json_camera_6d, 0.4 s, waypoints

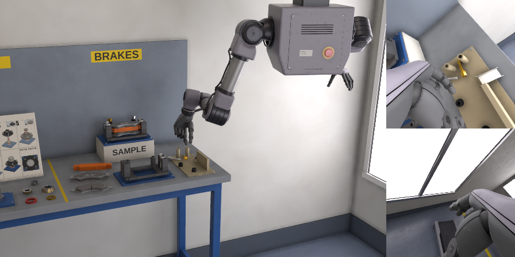R 781 -225 2686, -1 94 33, 87 17 -46, 96, tips 15 -12 123, 26 105 124, 5 106 125, -16 106 122, -40 102 103. L -27 63 2422, 11 99 -13, 50 -16 -85, 25, tips 15 -19 124, 23 -74 125, 5 -44 74, -11 -40 66, -27 -38 59. Base. Camera 1783, 1 -95 -31
{"right": {"position": [0.781, -0.225, 2.686], "rotation": [0.493, -0.288, 0.821, 0.870, 0.169, -0.463], "gripper": 0.096, "thumb": [0.015, -0.012, 0.123], "index": [0.026, 0.105, 0.124], "middle": [0.005, 0.106, 0.125], "ring": [-0.016, 0.106, 0.122], "little": [-0.040, 0.102, 0.103]}, "left": {"position": [-0.027, 0.063, 2.422], "rotation": [0.858, -0.028, 0.513, 0.502, -0.162, -0.849], "gripper": 0.025, "thumb": [0.015, -0.019, 0.124], "index": [0.023, -0.074, 0.125], "middle": [0.005, -0.044, 0.074], "ring": [-0.011, -0.040, 0.066], "little": [-0.027, -0.038, 0.059]}, "base": [0.000, 0.000, 0.000]}

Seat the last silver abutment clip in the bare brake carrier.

{"right": {"position": [0.781, -0.224, 2.685], "rotation": [0.493, -0.287, 0.821, 0.870, 0.169, -0.463], "gripper": 0.096, "thumb": [0.015, -0.012, 0.123], "index": [0.026, 0.105, 0.124], "middle": [0.005, 0.106, 0.125], "ring": [-0.016, 0.106, 0.122], "little": [-0.040, 0.102, 0.103]}, "left": {"position": [0.035, 0.077, 2.474], "rotation": [0.723, 0.323, 0.610, 0.561, 0.239, -0.792], "gripper": 0.026, "thumb": [0.015, -0.018, 0.124], "index": [0.023, -0.074, 0.125], "middle": [0.005, -0.044, 0.074], "ring": [-0.011, -0.040, 0.066], "little": [-0.027, -0.038, 0.060]}, "base": [0.000, 0.000, 0.000]}
